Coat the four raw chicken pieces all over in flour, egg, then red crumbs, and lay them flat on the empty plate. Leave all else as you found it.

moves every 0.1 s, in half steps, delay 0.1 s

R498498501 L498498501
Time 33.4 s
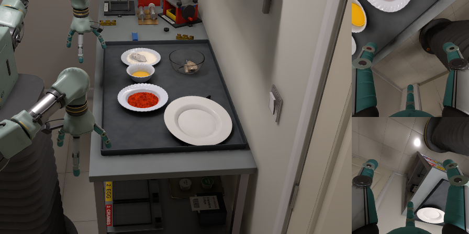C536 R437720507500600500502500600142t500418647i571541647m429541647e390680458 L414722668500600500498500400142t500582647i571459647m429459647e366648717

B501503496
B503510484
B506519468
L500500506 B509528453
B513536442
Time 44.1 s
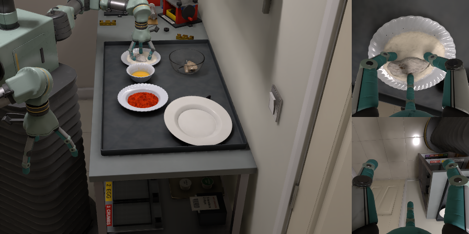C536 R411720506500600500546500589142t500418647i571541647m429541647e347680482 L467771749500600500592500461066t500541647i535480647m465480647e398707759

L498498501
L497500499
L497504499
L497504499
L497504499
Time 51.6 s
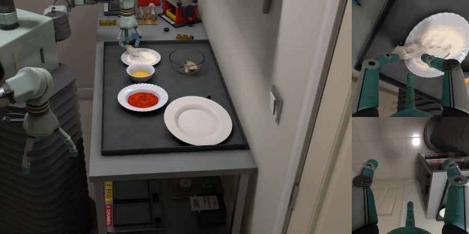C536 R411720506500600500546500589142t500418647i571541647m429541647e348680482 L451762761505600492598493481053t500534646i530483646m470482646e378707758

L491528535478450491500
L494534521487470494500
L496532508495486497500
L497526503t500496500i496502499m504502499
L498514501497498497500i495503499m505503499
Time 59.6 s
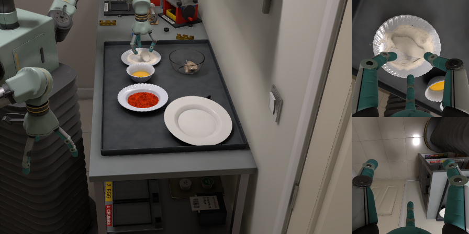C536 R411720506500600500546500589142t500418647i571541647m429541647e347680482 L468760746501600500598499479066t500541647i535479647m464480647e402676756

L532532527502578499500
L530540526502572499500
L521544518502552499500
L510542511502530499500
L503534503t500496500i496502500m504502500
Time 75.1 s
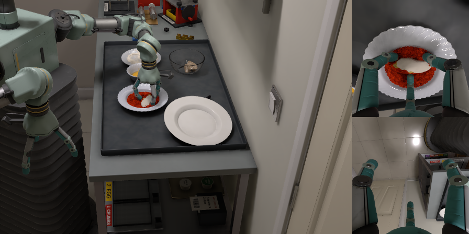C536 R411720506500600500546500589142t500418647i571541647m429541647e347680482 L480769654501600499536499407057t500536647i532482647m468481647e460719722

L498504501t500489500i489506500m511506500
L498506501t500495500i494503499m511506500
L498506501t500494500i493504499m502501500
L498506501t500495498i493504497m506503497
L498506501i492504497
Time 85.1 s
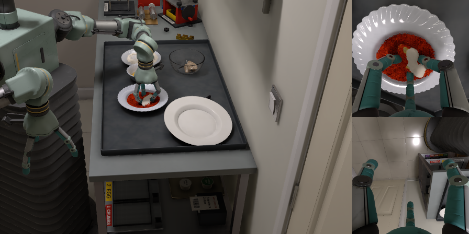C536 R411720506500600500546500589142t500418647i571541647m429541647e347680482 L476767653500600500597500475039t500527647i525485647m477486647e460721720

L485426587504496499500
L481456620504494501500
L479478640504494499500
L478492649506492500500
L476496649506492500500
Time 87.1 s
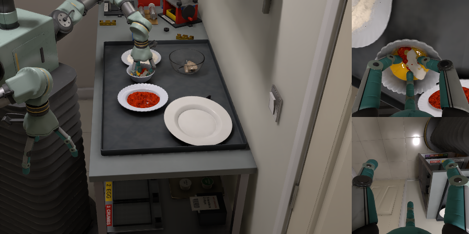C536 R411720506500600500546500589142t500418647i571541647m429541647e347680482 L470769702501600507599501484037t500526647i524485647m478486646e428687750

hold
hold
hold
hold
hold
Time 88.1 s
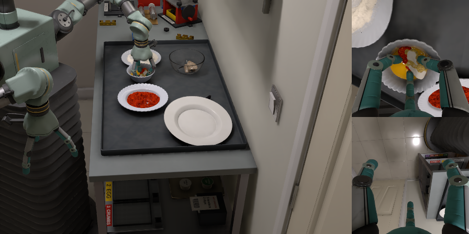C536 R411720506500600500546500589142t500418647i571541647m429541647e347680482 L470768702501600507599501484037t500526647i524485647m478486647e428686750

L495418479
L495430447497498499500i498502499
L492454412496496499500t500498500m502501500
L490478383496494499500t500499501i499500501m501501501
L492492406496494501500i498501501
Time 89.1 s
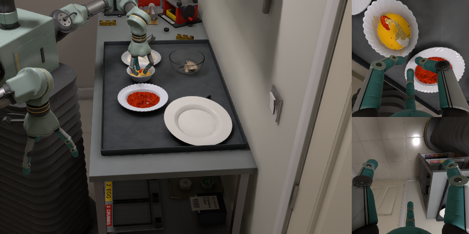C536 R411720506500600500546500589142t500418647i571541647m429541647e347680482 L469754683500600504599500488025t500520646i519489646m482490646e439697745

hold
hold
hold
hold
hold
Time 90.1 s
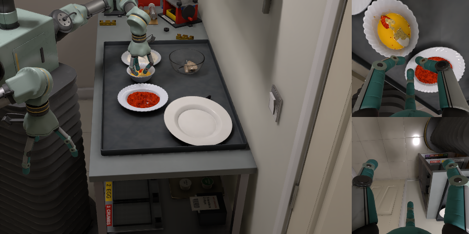C536 R411720506500600500546500589142t500418647i571541647m429541647e347680482 L469754684500600504599500488026t500521647i518490646m481489647e439697745

hold
hold
hold
hold
hold
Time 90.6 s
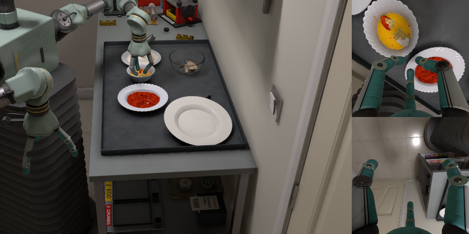C536 R411720506500600500546500589142t500418647i571541647m429541647e347680482 L469754684500600504599500488026t500521647i518490646m481489647e439697745

hold
hold
hold
hold
hold
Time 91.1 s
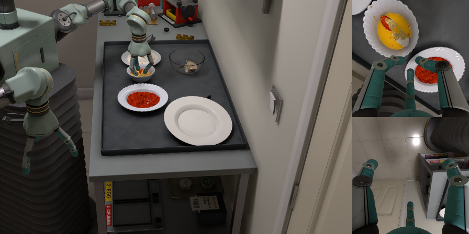C536 R411720506500600500546500589142t500418647i571541647m429541647e347680482 L469754684500600504599500488026t500521647i518490646m481489647e439697745

hold
hold
hold
hold
hold
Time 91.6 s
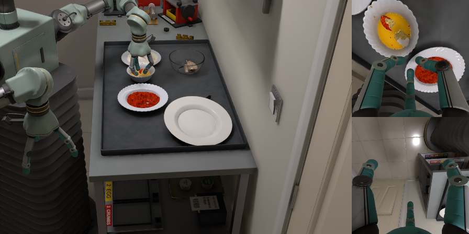C536 R411720506500600500546500589142t500418647i571541647m429541647e347680482 L469754684500600504599500488026t500521647i518490646m481489647e439697745

hold
hold
hold
hold
hold
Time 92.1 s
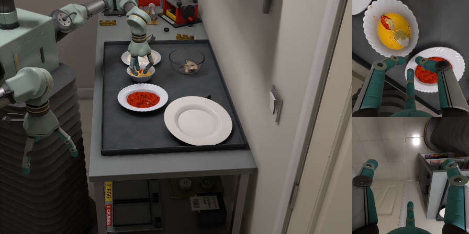C536 R411720506500600500546500589142t500418647i571541647m429541647e347680482 L469754684500600504599500488026t500521647i518490646m481489647e439697745

hold
hold
hold
hold
hold
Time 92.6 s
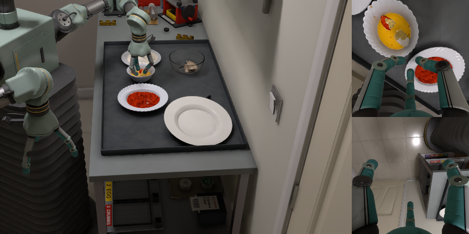C536 R411720506500600500546500589142t500418647i571541647m429541647e347680482 L469754684500600504599500488026t500521647i518490646m481489647e439697745

hold
hold
hold
hold
hold
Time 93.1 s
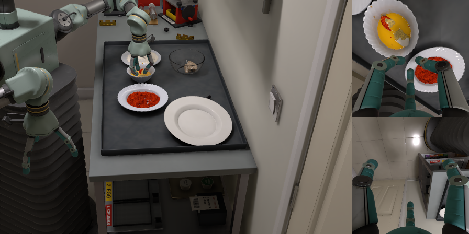C536 R411720506500600500546500589142t500418647i571541647m429541647e347680482 L469754684500600504599500488026t500521647i518490646m481489647e439697745

hold
hold
hold
hold
hold
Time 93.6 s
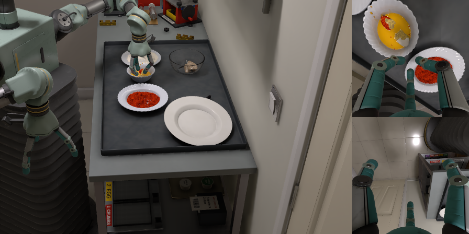C536 R411720506500600500546500589142t500418647i571541647m429541647e347680482 L469754684500600504599500488026t500521647i518490646m481489647e439697745

hold
hold
hold
hold
hold
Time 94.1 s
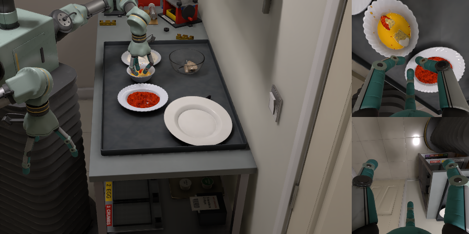C536 R411720506500600500546500589142t500418647i571541647m429541647e347680482 L469754684500600504599500488026t500521647i518490646m481489647e439697745

hold
hold
hold
hold
hold
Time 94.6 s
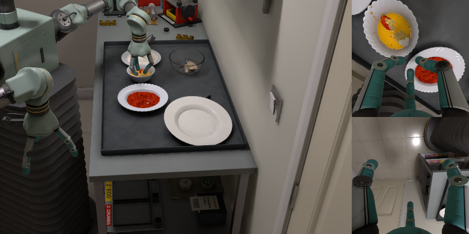C536 R411720506500600500546500589142t500418647i571541647m429541647e347680482 L469754684500600504599500488026t500521647i518490646m481489647e439697745

hold
hold
hold
hold
hold
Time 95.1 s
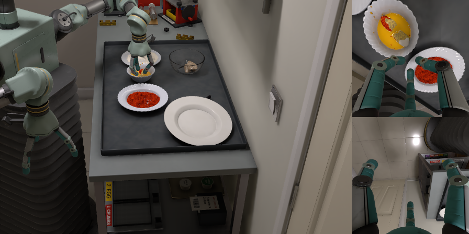C536 R411720506500600500546500589142t500418647i571541647m429541647e347680482 L469754684500600504599500488026t500521647i518490646m481489647e439697745

hold
hold
hold
hold
hold
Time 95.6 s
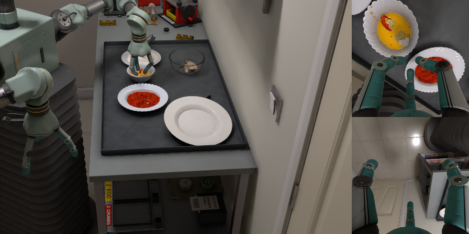C536 R411720506500600500546500589142t500418647i571541647m429541647e347680482 L469754684500600504599500488026t500521647i518490646m481489647e439697745

hold
hold
hold
hold
hold
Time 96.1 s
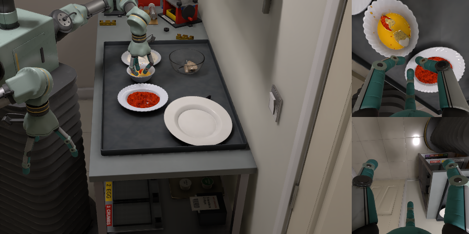C536 R411720506500600500546500589142t500418647i571541647m429541647e347680482 L469754684500600504599500488026t500521647i518490646m481489647e439697745

hold
hold
hold
hold
hold
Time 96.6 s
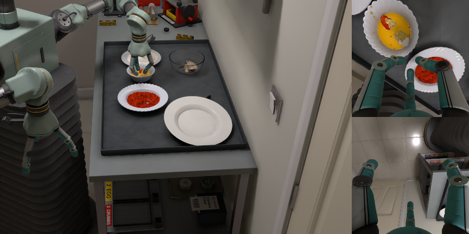C536 R411720506500600500546500589142t500418647i571541647m429541647e347680482 L469754684500600504599500488026t500521647i518490646m481489647e439697745

hold
hold
hold
hold
hold
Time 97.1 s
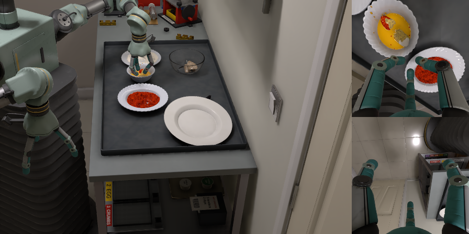C536 R411720506500600500546500589142t500418647i571541647m429541647e347680482 L469754684500600504599500488026t500521647i518490646m481489647e439697745

hold
hold
hold
hold
hold
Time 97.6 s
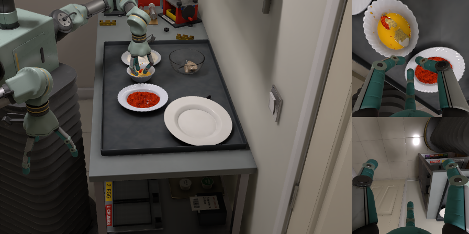C536 R411720506500600500546500589142t500418647i571541647m429541647e347680482 L469754684500600504599500488026t500521647i518490646m481489647e439697745

hold
hold
hold
hold
hold
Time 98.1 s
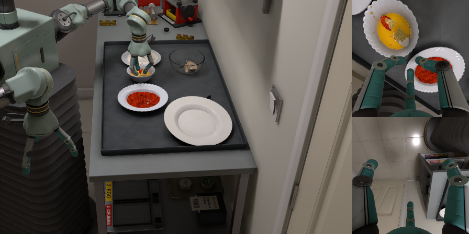C536 R411720506500600500546500589142t500418647i571541647m429541647e347680482 L469754684500600504599500488026t500521647i518490646m481489647e439697745

hold
hold
L497498503i501500501
L497500511500496500500t500509500i508495501m493496500
L496502525498494501500t500512500i510494500m490494500
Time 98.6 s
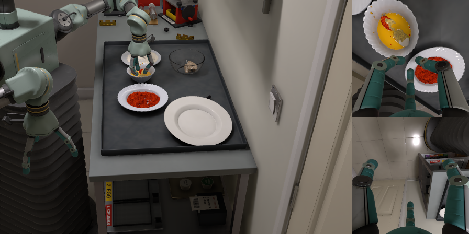C536 R411720506500600500546500589142t500418647i571541647m429541647e347680482 L469754684500600504599500488026t500521647i518489647m481489647e439697745

L494506544497486499500
L494510563496482499500
L494512576496478499500
L495512580494478500500
L495514567496480499500
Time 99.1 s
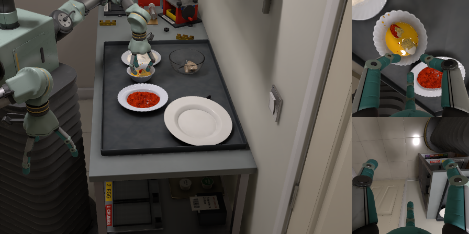C536 R411720506500600500546500589142t500418647i571541647m429541647e347680482 L468756692500600503600500496049t500533647i528484647m472484647e430687749

L496518552496484499500
L496530531
L497542516
L497544505
L500540500
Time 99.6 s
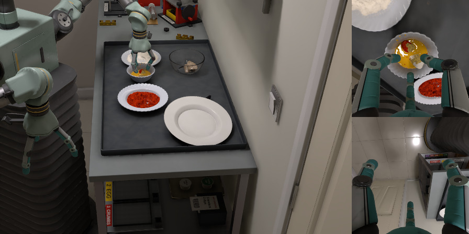C536 R411720506500600500546500589142t500418647i571541647m429541647e347680482 L468761702500600500600500507049t500533647i528484647m471484647e423680752

L504530499
L506524500
L508516499
L506512500t500495500i497502500m504502500
L503510501t500487500i491506500m510506500
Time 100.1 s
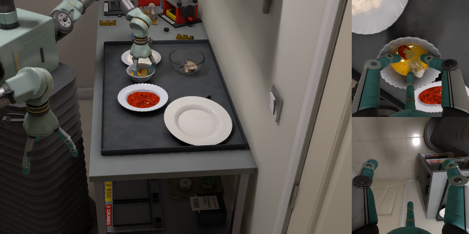C536 R411720506500600500546500589142t500418647i571541647m429541647e347680482 L469768702500600500600500507048t500533647i527484646m473484647e425683751

L500510500t500487500i491506500m510507500
L498510501t500488500i490506500m511507500
L498510501t500495499i495504499m506504499
L498510501t500495498i495504498m506504497
L498510501t500491496i490507496m511507495
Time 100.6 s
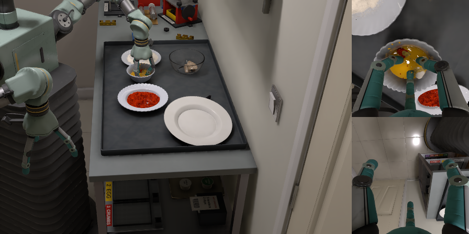C536 R411720506500600500546500589142t500418647i571541647m429541647e347680482 L470769702500600500600500507030t500522648i521486648m480488649e426684751

L498510501t500488496i488509495m513508494
L498510501
hold
Li491507496
hold
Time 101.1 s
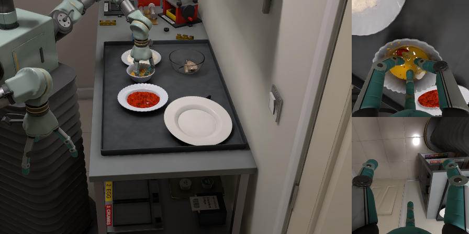C536 R411720506500600500546500589142t500418647i571541647m429541647e347680482 L470770702500600500600500507022t500517646i518488647m484489646e426684751

L499510503
hold
hold
hold
hold
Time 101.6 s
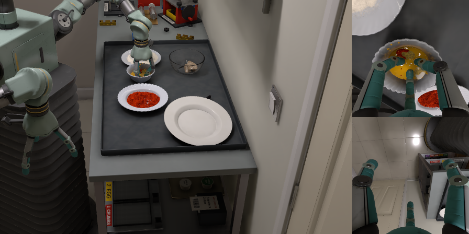C536 R411720506500600500546500589142t500418647i571541647m429541647e347680482 L470770702500600500600500507021t500517646i517488646m484490646e426684751

hold
hold
hold
hold
hold
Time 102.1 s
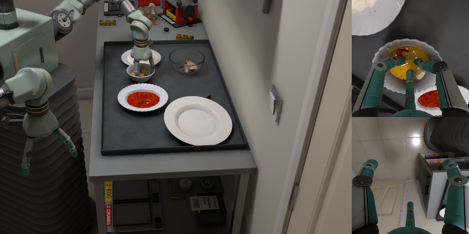C536 R411720506500600500546500589142t500418647i571541647m429541647e348680482 L470770702500600500600500507021t500517646i517488646m484490646e426684751

hold
hold
hold
hold
hold
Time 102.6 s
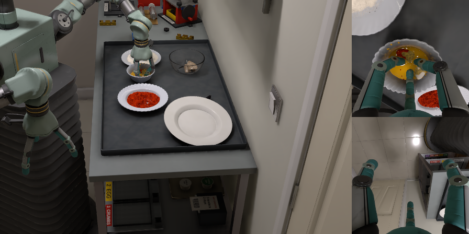C536 R411720506500600500546500589142t500418647i571541647m429541647e348680482 L470770702500600500600500507021t500517646i517489646m485490646e426684751

hold
hold
hold
hold
hold
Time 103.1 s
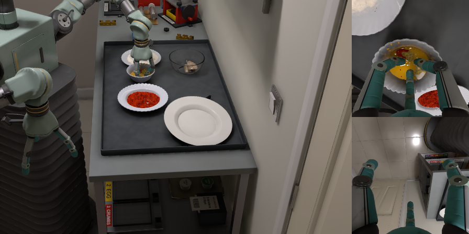C536 R411720506500600500546500589142t500418647i571541647m429541647e347680482 L470770702500600500600500507021t500517646i517489646m485490646e426684751

hold
hold
hold
L498504501
L498500501
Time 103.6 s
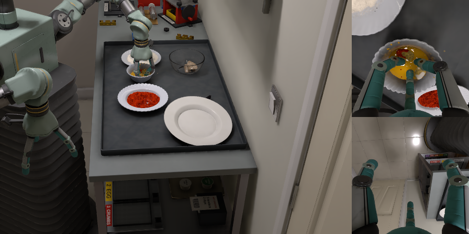C536 R411720506500600500546500589142t500418647i571541647m429541647e347680482 L470770702500600500600500507020t500517646i517489646m485490646e426684751

L499492503
L499484503
L497478503
L496472501
L498470501t500496498i494504497m505504498
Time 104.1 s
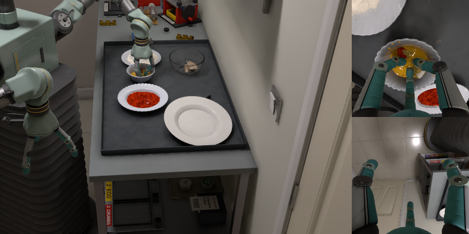C536 R411720506500600500546500589142t500418647i571541647m429541647e347680482 L470768702500600500600500507013t500514645i514491645m489493644e426683751

L497468499t500498499i497502499
L497472499t500506503i504498504m494497504
Li505497504m493496504
hold
hold
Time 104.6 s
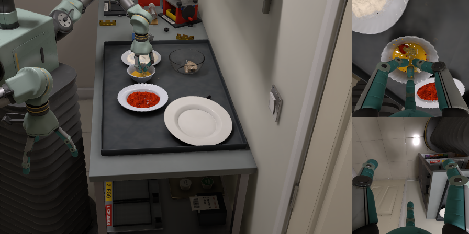C536 R411720506500600500546500589142t500418647i571541647m429541647e347680482 L470763702500600500600500507011t500514646i512493646m489494645e424681751

hold
hold
hold
hold
hold
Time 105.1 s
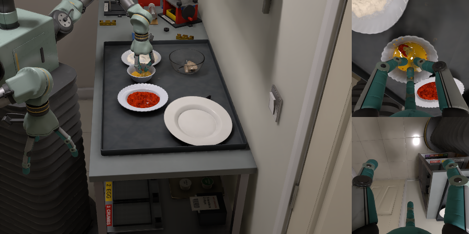C536 R411720506500600500546500589142t500418647i571541647m429541647e347680482 L470763702500600500600500507015t500516647i513492646m486492646e424681751

hold
hold
hold
hold
hold
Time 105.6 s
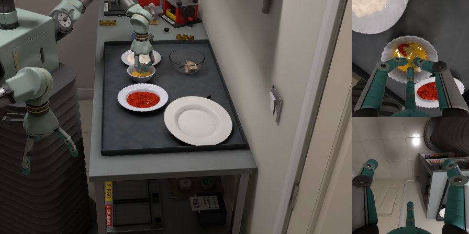C536 R411720506500600500546500589142t500418647i571541647m429541647e347680482 L470763702500600500600500507015t500516647i513492646m486492646e424681751

hold
hold
hold
hold
hold
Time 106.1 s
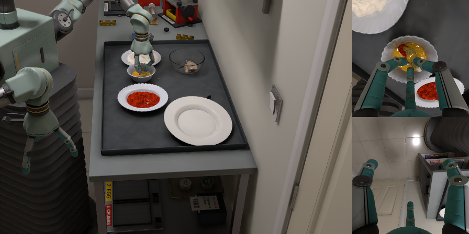C536 R411720506500600500546500589142t500418647i571541647m429541647e347680482 L470763702500600500600500507015t500516647i513492646m486492646e424681751

hold
hold
hold
hold
hold
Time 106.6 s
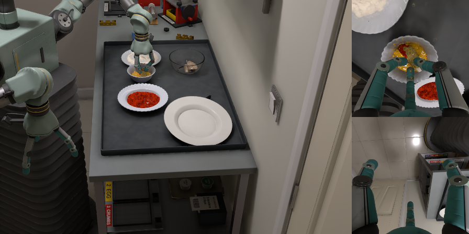C536 R411720506500600500546500589142t500418647i571541647m429541647e347680482 L470763702500600500600500506015t500516647i513492646m486492646e424681751

hold
hold
hold
hold
hold
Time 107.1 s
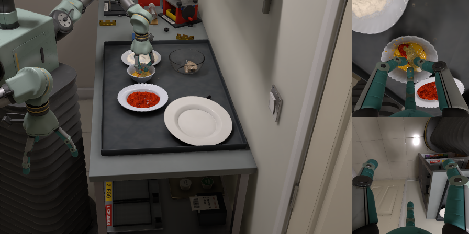C536 R411720506500600500546500589142t500418647i571541647m429541647e347680482 L470763702500600500600500506015t500516647i513492646m486492646e424681751

hold
hold
hold
hold
hold
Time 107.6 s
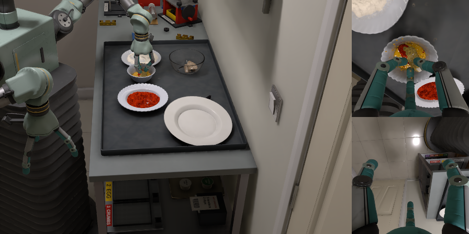C536 R411720506500600500546500589142t500418647i571541647m429541647e347680482 L470763702500600500600500507015t500516647i513492646m486492646e424681751

hold
hold
hold
hold
hold
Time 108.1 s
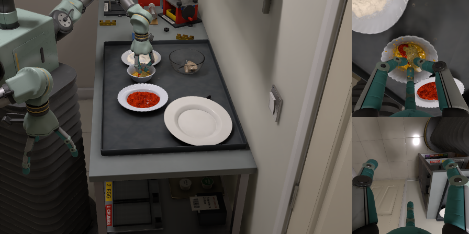C536 R411720506500600500546500589142t500418647i571541647m429541647e347680482 L470763702500600500600500507015t500516647i513492646m486492646e424681751

hold
hold
hold
hold
hold
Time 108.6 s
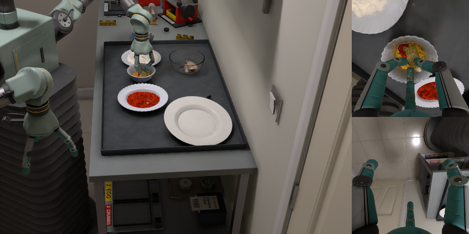C536 R411720506500600500546500589142t500418647i571541647m429541647e347680482 L470763702500600500600500507015t500516647i513492646m486492646e424681751

hold
hold
hold
hold
hold
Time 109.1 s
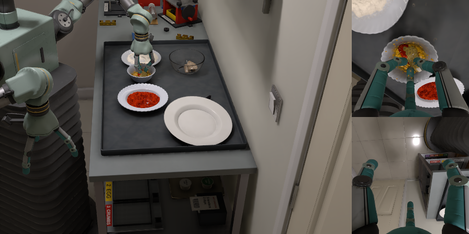C536 R411720506500600500546500589142t500418647i571541647m429541647e347680482 L470763702500600500600500507015t500516647i513492646m486492646e424681751

hold
hold
hold
hold
hold
